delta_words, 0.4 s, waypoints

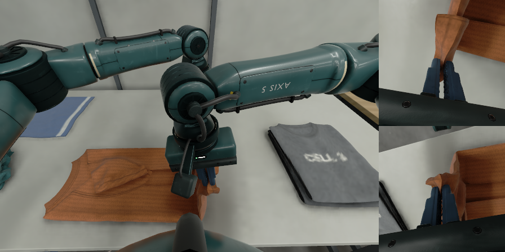R 39 313 182, 21 98 0, -98 21 -1, 4. L 42 312 395, 18 98 2, -98 18 1, 8. Base. Head 0 42. Camera 1334, 0 67 74, 100 0 0

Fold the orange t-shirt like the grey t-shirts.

R right 30 tipaway 0 close 3 L right 30 tipaway 0 close 1 B500529500 E500505
